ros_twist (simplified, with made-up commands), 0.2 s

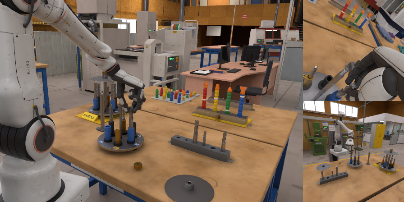R 560 -87 199, 3 -3 -100, 71 -71 4, 8, tips 22 51 176, 34 81 178, 9 80 178, -14 61 80, -31 60 73. Base. Camera -402 -498 539, 91 30 -28, 32 -95 3

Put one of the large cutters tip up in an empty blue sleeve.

twist: {linear: {x: 0.001, y: -0.003, z: -0.004}, angular: {x: 0.00, y: 0.00, z: 0.00}}
gripper: {position: 0.000}
thumb: {thumb_x: -0.008, thumb_y: -0.056, thumb_z: 0.020}
index: {index_x: 0.005, index_y: 0.035, index_z: 0.015}
middle: {middle_x: 0.004, middle_y: 0.029, middle_z: 0.016}
ring: {ring_x: 0.000, ring_y: 0.000, ring_z: 0.000}
little: {little_x: 0.000, little_y: 0.000, little_z: 0.000}
cmd_vel: {linear: {x: 0.000, y: 0.000}, angular: {z: 0.00}}
